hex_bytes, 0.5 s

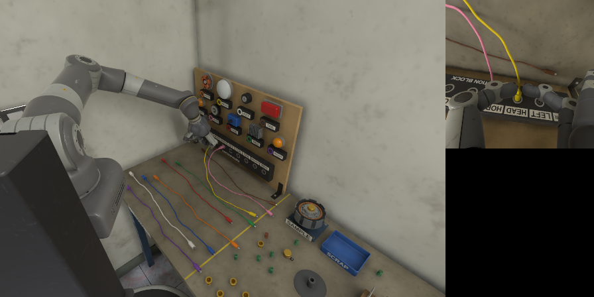R -77 693 1017, 27 94 22, -74 6 67, 7, tips 0 -16 158, 30 117 164, 0 14 160, -30 118 163. Base. Camera 798, 0 58 82, 100 0 0

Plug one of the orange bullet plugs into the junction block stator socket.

AD489760464579948FF668008247F98008237DE8007E880080080A7EC800800800
